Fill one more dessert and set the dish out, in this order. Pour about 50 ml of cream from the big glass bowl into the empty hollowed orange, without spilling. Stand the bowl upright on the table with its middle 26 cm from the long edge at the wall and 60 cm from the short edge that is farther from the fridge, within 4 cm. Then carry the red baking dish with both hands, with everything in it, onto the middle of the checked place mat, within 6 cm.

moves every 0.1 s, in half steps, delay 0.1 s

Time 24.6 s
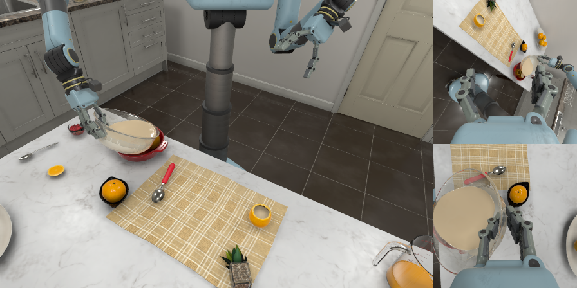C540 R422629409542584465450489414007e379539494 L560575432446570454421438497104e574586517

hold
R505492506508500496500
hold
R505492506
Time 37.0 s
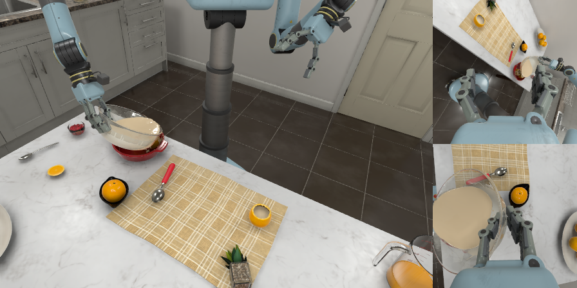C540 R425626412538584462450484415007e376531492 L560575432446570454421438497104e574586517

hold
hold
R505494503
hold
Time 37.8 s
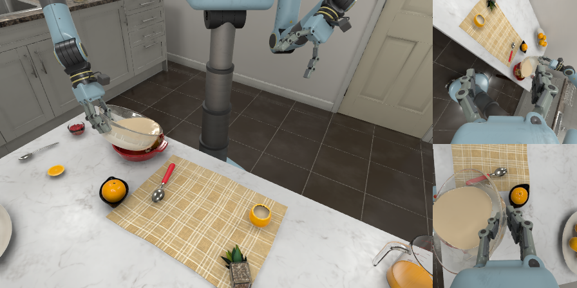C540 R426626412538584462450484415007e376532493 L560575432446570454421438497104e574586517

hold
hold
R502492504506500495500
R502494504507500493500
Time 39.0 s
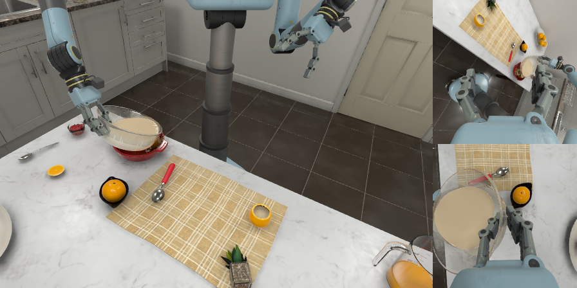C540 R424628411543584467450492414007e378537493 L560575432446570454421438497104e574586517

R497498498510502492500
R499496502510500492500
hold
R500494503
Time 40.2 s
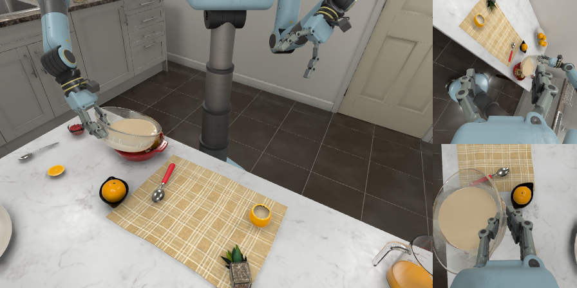C540 R423629410546583469449496414007e380541493 L560575432446570454421438497104e574586517

hold
hold
hold
R500492503
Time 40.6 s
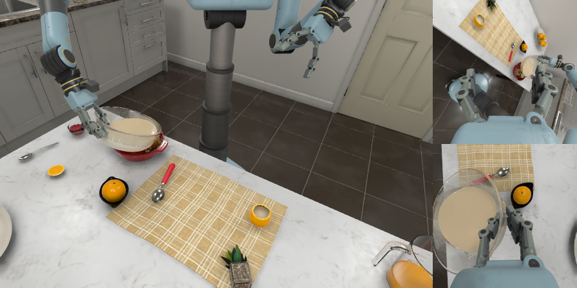C540 R423629410546583469449496414007e380540493 L560575432446570454421438497104e574586517

hold
hold
hold
hold
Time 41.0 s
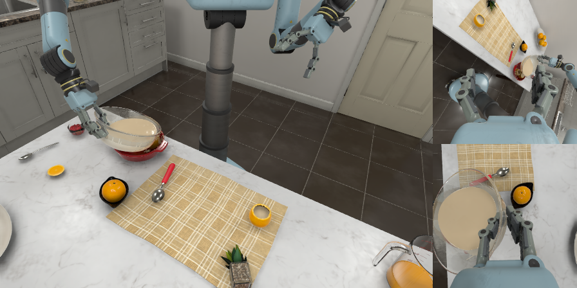C540 R423629410546583469449496414007e380540493 L560575432446570454421438497104e574586517

hold
hold
hold
hold
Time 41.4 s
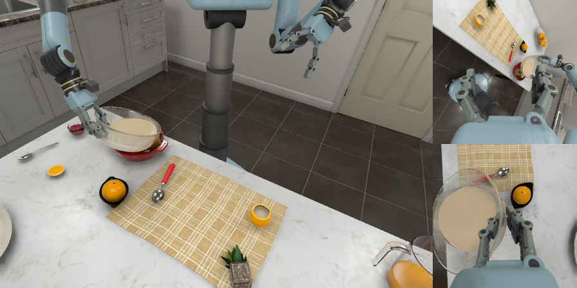C540 R423629410546583469449496414007e380540493 L560575432446570454421438497104e574586517

hold
hold
hold
hold
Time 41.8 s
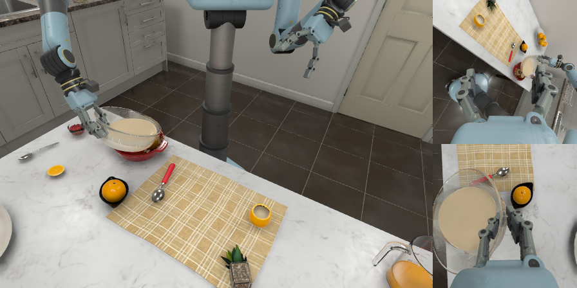C540 R423629410546583469449496414007e380540493 L560575432446570454421438497104e574586517

hold
hold
hold
hold
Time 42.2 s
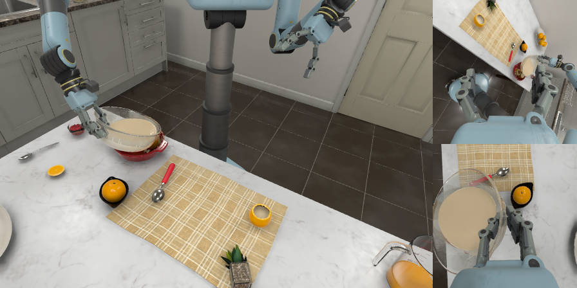C540 R423629410546583469449496414007e380540493 L560575432446570454421438497104e574586517

R502492504
hold
R504490505505500496500
hold
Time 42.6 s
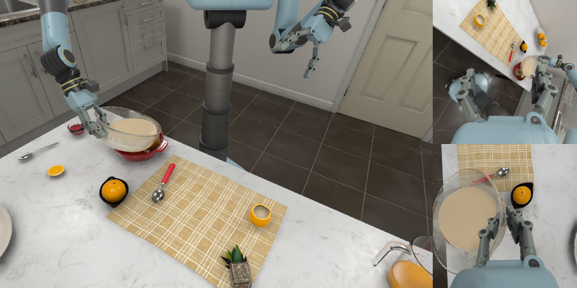C540 R423629410546583469449496414007e380540493 L560575432446570454421438497104e574586517

R503488507504500498500
R503488507
R504488508504500498500
R503488507506500499500
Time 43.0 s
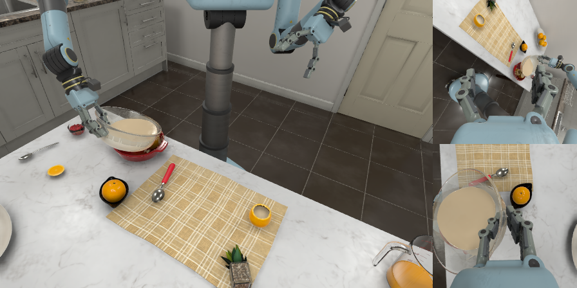C540 R424628410545583467449494414007e379538493 L560575432446570454421438497104e574586517

R503490507503500500500
R505488506504500498500
R505488506504500498500
R504488508506500499500
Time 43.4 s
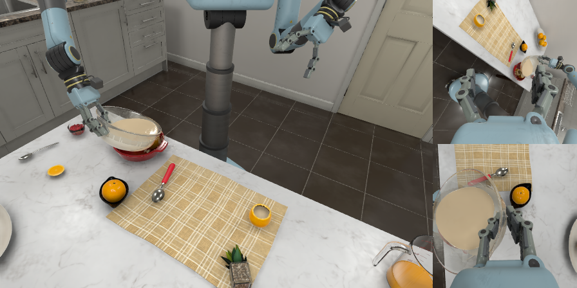C540 R424627411543583465449490414007e378536493 L560575432446570454421438497104e574586517

R504490508503500500500
R505488506503500500500
R504488508504500498500
R505490506506500499500
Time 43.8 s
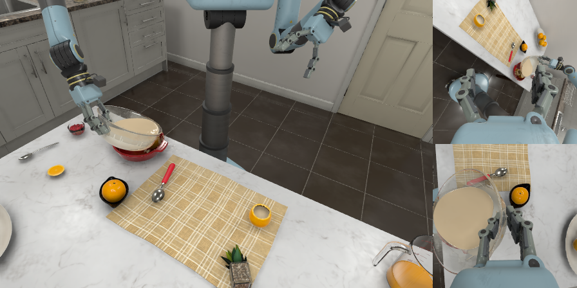C540 R425627411541584463449487415007e377534493 L560575432446570454421438497104e574586517

R505490506504500498500
R504490505504500498500
R503490507
R504492505507500497500
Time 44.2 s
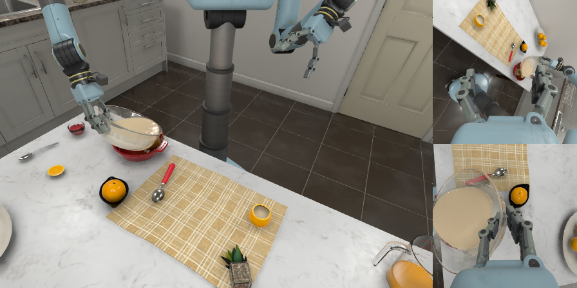C540 R425626412539584462450485415007e376532493 L560575432446570454421438497104e574586517

hold
R505492503505500496500
hold
R504492505
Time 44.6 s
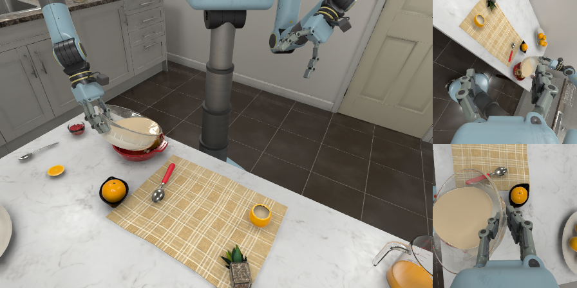C540 R425626412539584462450484415007e376532493 L560575432446570454421438497104e574586517

hold
hold
hold
hold
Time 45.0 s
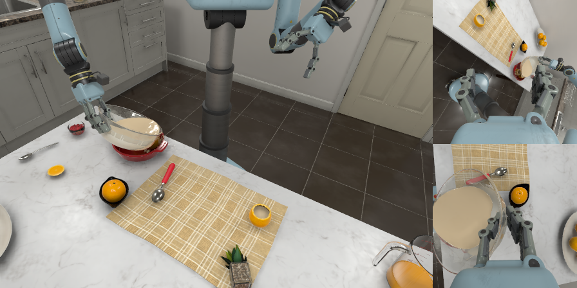C540 R425626412539584462450484415007e376531493 L560575432446570454421438497104e574586517

R505492503
hold
hold
hold
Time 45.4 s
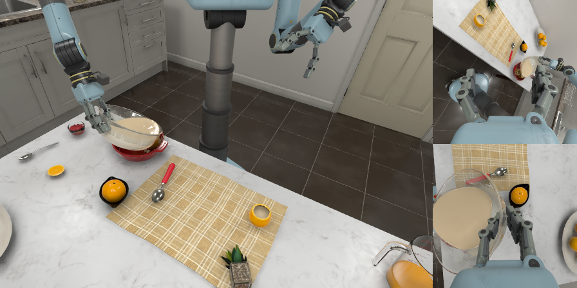C540 R425626412539584462450484415007e376532493 L560575432446570454421438497104e574586517

R504492505505500496500
hold
hold
hold
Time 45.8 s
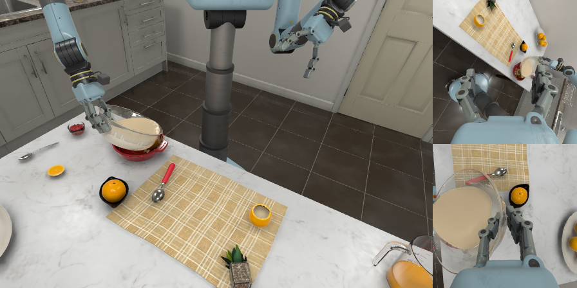C540 R426626412538584461450484415007e376531493 L560575432446570454421438497104e574586517

R503490502505500496500
hold
hold
hold
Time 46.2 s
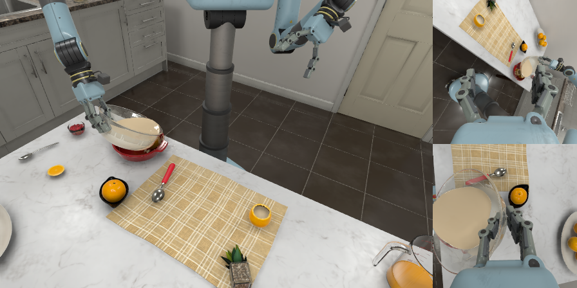C540 R426625412538584461450483415007e376531492 L560575432446570454421438497104e574586517

hold
R504492505
hold
hold
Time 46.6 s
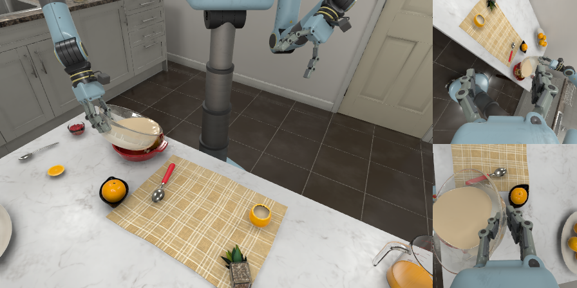C540 R426625412538584461450483415007e376531492 L560575432446570454421438497104e574586517

R502494504
R502494504508500496500
R502496501509500494500
R502496501509500491500
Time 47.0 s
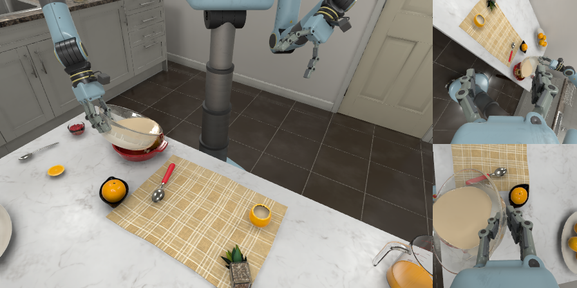C540 R425626412538584462450484415007e376531492 L560575432446570454421438497104e574586517

R500498500509500491500
R500498500511502491500
R498498499511502491500
R500498497511500488500
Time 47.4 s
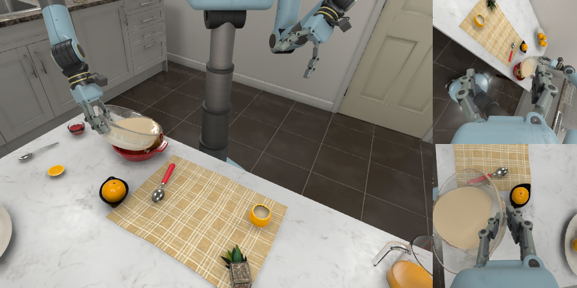C540 R425627412540584464450488414007e377534493 L560575432446570454421438497104e574586517

R498500499510500490500
R500498500510500490500 L500500503
R499498502510502492500
R502496501510500492500
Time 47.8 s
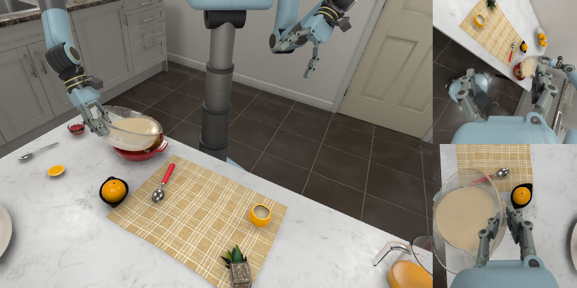C540 R424628411544583467449493414007e378537493 L560575432446570454421438497104e574586518

hold
R500494503
hold
hold
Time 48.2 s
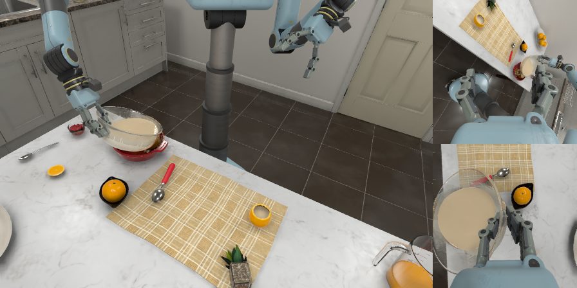C540 R424629411545583468449494414007e379539494 L560575432446570454421438497104e574587518

hold
hold
hold
R500492503
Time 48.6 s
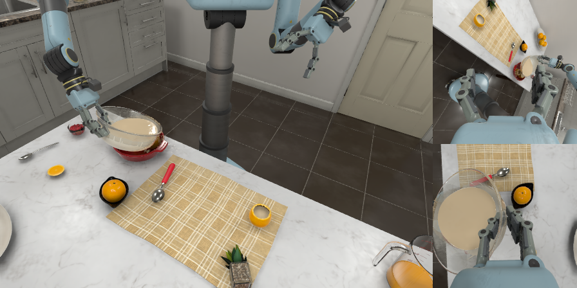C540 R424629411545583468449495414007e379539493 L560575432446570454421438497104e574587518

hold
hold
hold
hold
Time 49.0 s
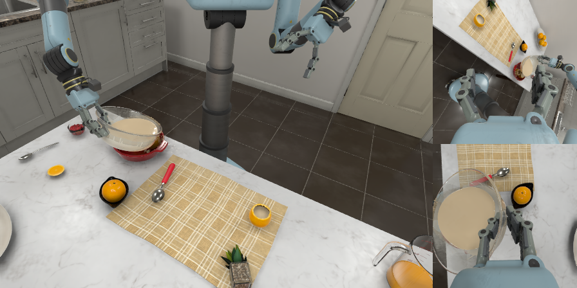C540 R424629411545583468449495414007e379539493 L560575432446570454421438497104e574587518

hold
hold
hold
hold
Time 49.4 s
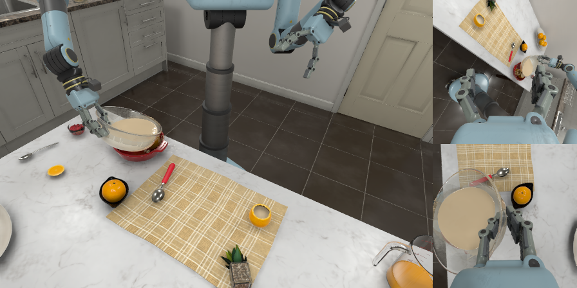C540 R424629411545583468449494414007e379539493 L560575432446570454421438497104e574587518

hold
hold
hold
hold
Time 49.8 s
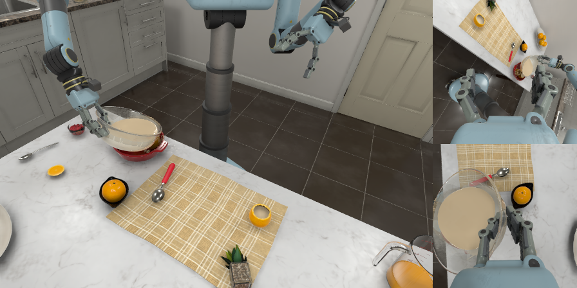C540 R424629411545583468449495414007e379539493 L560575432446570454421438497104e574587518

hold
hold
hold
R497494500510500492500
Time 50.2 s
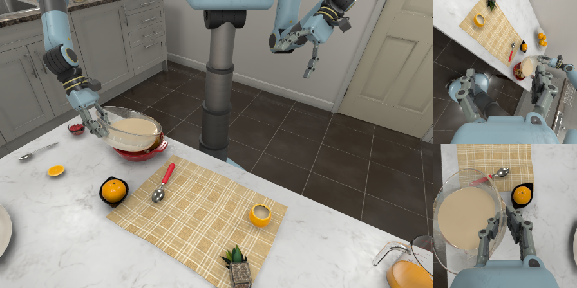C540 R424629411545583468449495414007e379539493 L560575432446570454421438497104e574587518

R493494495511500491500
R488496489514500488500
R486498485515502486500
R479500481518502481500
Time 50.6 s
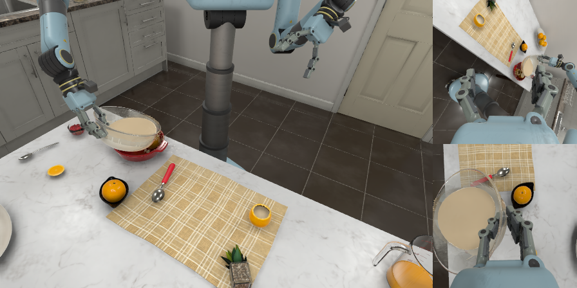C540 R422629409547583471449499414007e381542492 L560575432446570454421438497104e574587518

R477502474519502479500
R475502466522506476500
R480504456522512476500
R484504450519520477500
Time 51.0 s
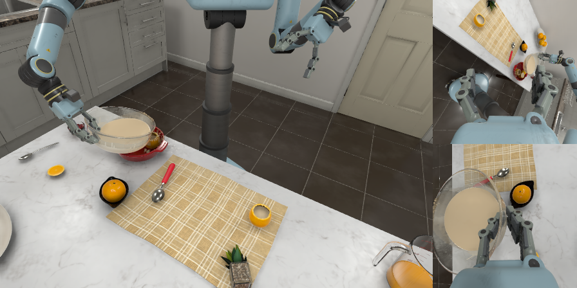C540 R417631404556580480450515415007e387551487 L560575432446570454421438497104e574587518

R490504444518526478500
R492502443518530478500
R494500439519532479500
R494498435515534482500
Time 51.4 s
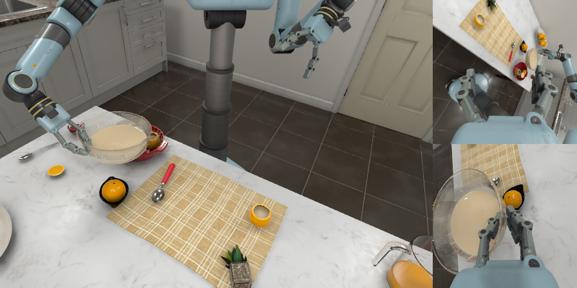C540 R414633392563574478440529426007e397559475 L560575432446570454421438497104e573587518

R494498432513536485500
R492494431511538488500
R492492431510540490500
R494488432509540491500
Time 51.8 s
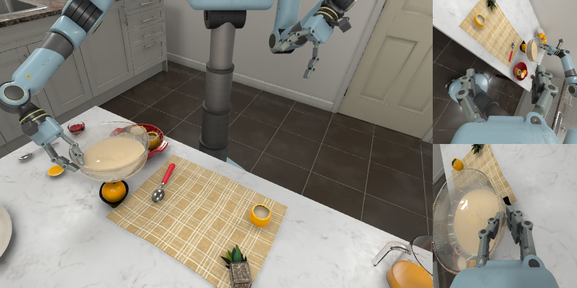C540 R413635378562571466426538445007e405560464 L560575432446571454421438497104e573587518

R496488433506540492500
R498486433505540493500
R500486434503540492500
R502484438504536491500
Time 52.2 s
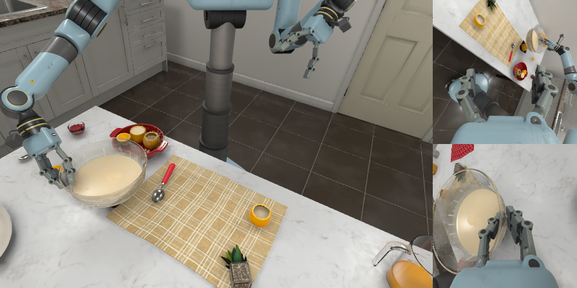C540 R412635364549572451413538469007e409561459 L560575432446570454421438497104e573587518

R503486443504534491500
R505486452501530491500
R507486459500526493500
R506484467500520490500
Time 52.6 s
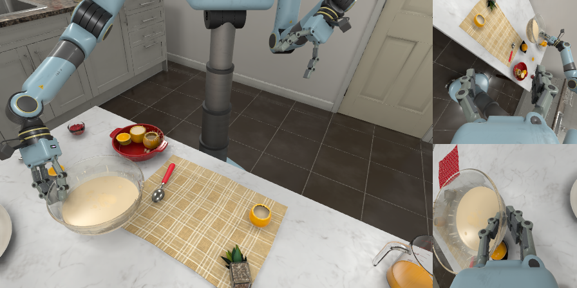C540 R412635351535573441408538491007e415561454 L560575432446571454421438497104e573587518

R504486473500518490500
R504486481499512492500
R504488491499508492500
R504486498
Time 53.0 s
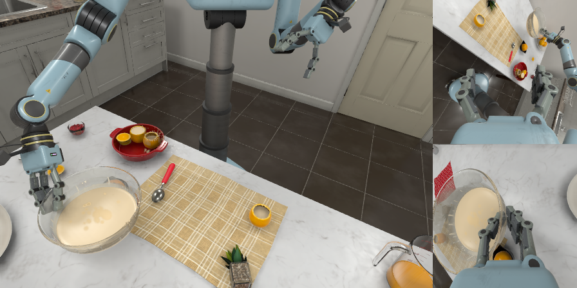C540 R413634345527573437407538504007e419561450 L560575432446570454421438497104e573587518

R503486502497502490500
R502486504494500491500
hold
R501488506495500489500
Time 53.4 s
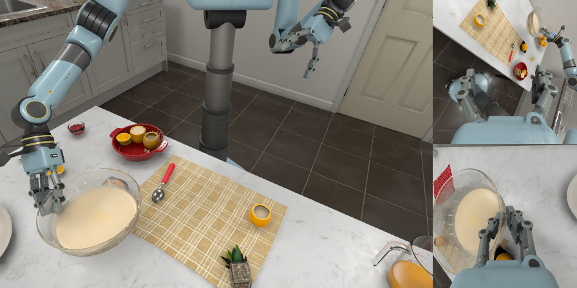C540 R413634344526572436408538505007e420561450 L560575432446570454421438497104e574587518

hold
R502490504495500489500
hold
hold
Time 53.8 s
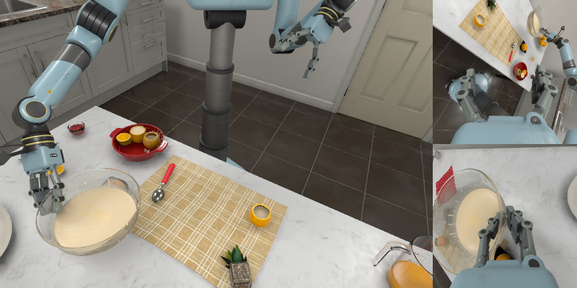C540 R413634344527571435408539504007e419561450 L560575432446570454421438497104e574587518

hold
hold
hold
R504486508
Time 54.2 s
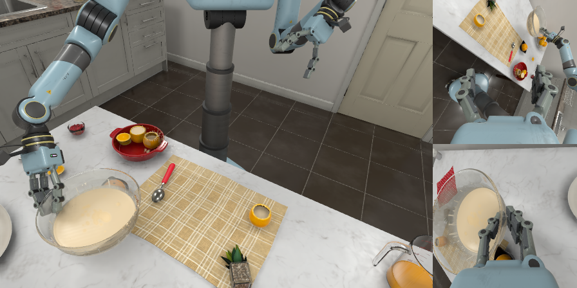C540 R413634344528571435408539504007e419561450 L560575432446570454421438497104e574587518

hold
hold
R502488504
hold
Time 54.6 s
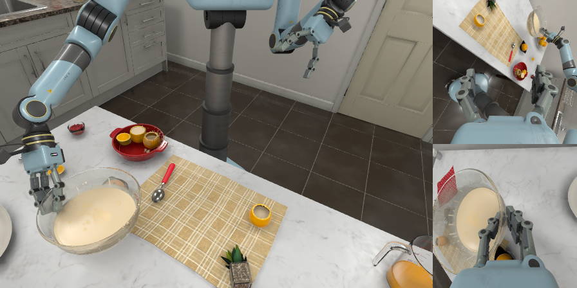C540 R413634344528571435408539504007e419561451 L560575432446570454421438497104e574587518

hold
hold
L502502504
Re494512508 L502506504e504508501
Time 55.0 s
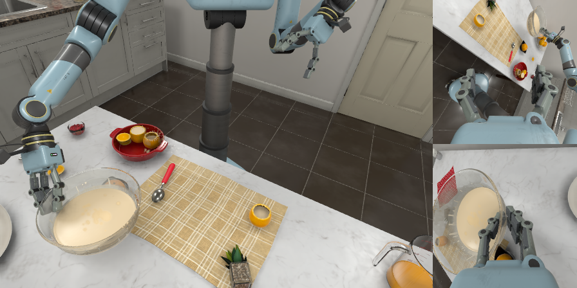C540 R413633344528571435408539504007e419561451 L560575432446570454421438497104e574587518

L502510504e503514500
Re487522515 L500514503e501518498
R502488504497500490500e483522520 L500516503e500518500
Re481526521 L500522503e503522500
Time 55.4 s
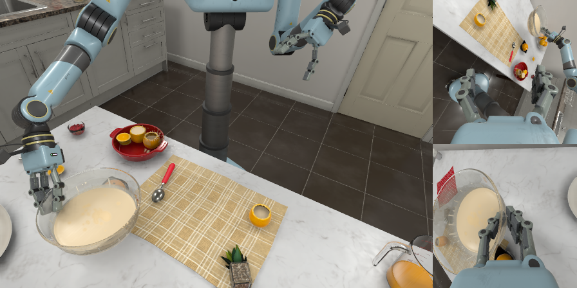C540 R413633344527571435408539504007e417564453 L560577432446570454421438497104e574589518

R502488504e479528519 L500524503e502526501
Re479528519 L500528503e503530500
R502488504e477530518 L500532503e500532500
Re476532517 L500536503e502536501
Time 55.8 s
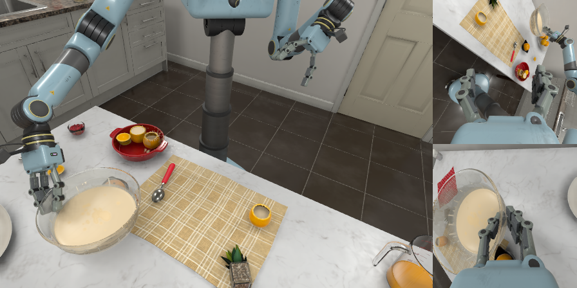C540 R413633344528570434408539504007e414569455 L560583432446570454422438497104e574594518

Re476532517 L500538503e502538501
R502488504e475532514 L502540504e502542501
Re475534514 L502542504e502544501
Re475532512 L500544503e502546501
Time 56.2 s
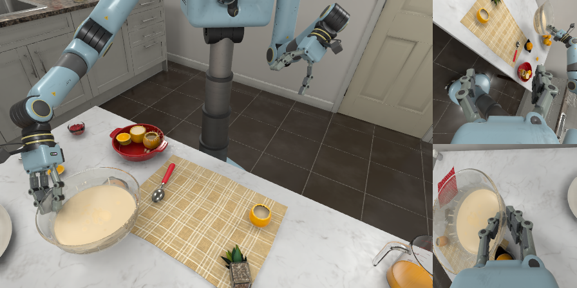C540 R413633344528570434408540504007e410576458 L560591432446570454421438497104e574602518

R500488503e476532510 L500546503e500546500
Re474530509 L500546503e500546500
Re475530507 L500548503e500546503
R502490504e477528505 L500548503e500546503
